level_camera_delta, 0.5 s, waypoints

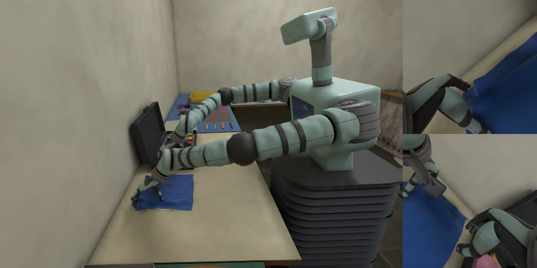R -171 470 827, 0 100 0, -100 0 1, 33, tips 13 16 104, 17 62 105, 4 62 105. L -228 537 651, -3 100 -1, 97 3 23, 81, tips 13 12 103, 18 -87 105, 4 -88 106. Base. Camera 548, -2 38 93, 100 4 0

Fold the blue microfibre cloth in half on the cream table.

R500501500500500500501t500500500i500500500m500500501 L501502498500500500500t499496502i500499499m500500500 B500500500
